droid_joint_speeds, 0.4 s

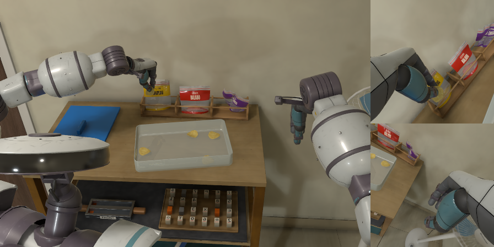R joints 142 73 -85 104 -93 74 -160, 740 -423 228, 0 0 -100, 98 20 0, 31, tips 22 32 153, 30 84 155, 6 83 154. L joints 136 46 -90 95 58 -61 48, 928 182 187, 27 2 -96, -95 16 -27, 0, tips 22 -47 153, 25 -65 155, 9 -55 82. Torso joints 285. Camera -256 -485 947, 75 33 -58, 38 -93 -4

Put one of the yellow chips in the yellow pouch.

[-0.01, 0.00, 0.00, 0.00, 0.00, 0.00, 0.00, 0.74, 0.000, 0.000, 0.000, 0.000, 0.000, 0.000, 0.000, 0.000, 0.000, 0.00, -0.22, -0.04, -0.39, -0.32, -0.15, 0.47, 1.00, 0.000, 0.000, 0.000, 0.000, 0.000, 0.000, 0.000, 0.000, 0.000, 0.004]
